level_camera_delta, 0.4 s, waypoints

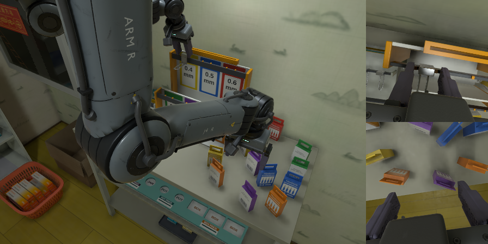R 179 562 494, 7 99 12, 85 0 -52, 94. L 0 431 926, 20 93 32, 85 0 -53, 40. Base. Camera 753, -1 65 76, 100 1 0

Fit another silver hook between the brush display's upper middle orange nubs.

R500500500 L458493488500500500500
